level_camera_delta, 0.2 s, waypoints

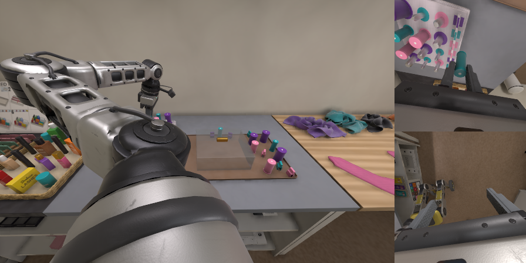R 361 50 -401, 0 100 0, 32 0 -95, 110. L -219 299 521, -26 97 -1, 4 0 -100, 24. Base. Head 71 36. Camera 1274, 0 58 81, 100 0 0

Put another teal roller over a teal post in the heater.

R500500500 L464501538501510501476 B500500500
